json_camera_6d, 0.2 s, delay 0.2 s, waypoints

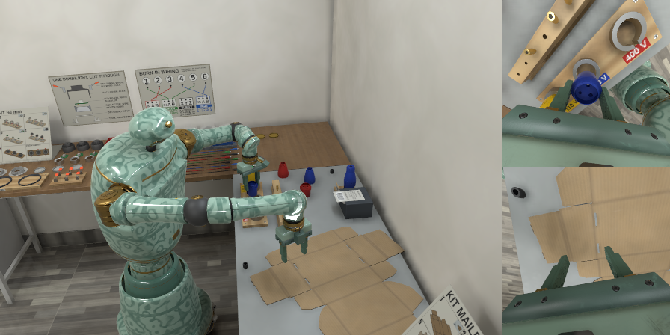R 142 288 1368, 6 87 49, 88 -28 39, 66. L 3 77 1786, 6 87 49, -81 33 -48, 49. Base. Camera 1045, -6 -87 -49
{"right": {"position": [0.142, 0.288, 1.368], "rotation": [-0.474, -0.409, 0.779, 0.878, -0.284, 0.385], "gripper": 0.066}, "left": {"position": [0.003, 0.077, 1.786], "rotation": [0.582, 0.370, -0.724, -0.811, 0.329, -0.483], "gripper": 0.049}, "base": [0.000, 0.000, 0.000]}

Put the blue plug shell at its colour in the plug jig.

{"right": {"position": [0.142, 0.288, 1.368], "rotation": [-0.473, -0.413, 0.778, 0.879, -0.286, 0.383], "gripper": 0.066}, "left": {"position": [0.005, 0.078, 1.788], "rotation": [0.580, 0.374, -0.724, -0.813, 0.328, -0.482], "gripper": 0.039}, "base": [0.000, 0.000, 0.000]}
